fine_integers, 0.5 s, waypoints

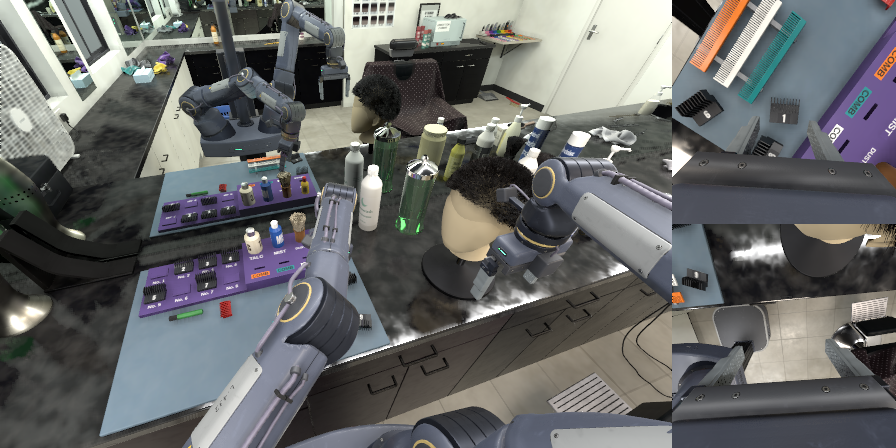R 261 -420 244, 0 0 -100, 0 -100 0, 110. L 504 -130 79, -14 23 -96, 86 51 -1, 64. Base. Camera 52 -27 682, 71 -21 -67, -29 -96 0
26064,-42008,24350,31416,3,-21,11000,50406,-12969,7867,-14426,-25158,-1881,6437,0,0,0

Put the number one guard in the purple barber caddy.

26064,-41997,24349,31407,4,-29,11000,49951,-12037,2567,-14488,-25218,-2002,6436,13,4,0
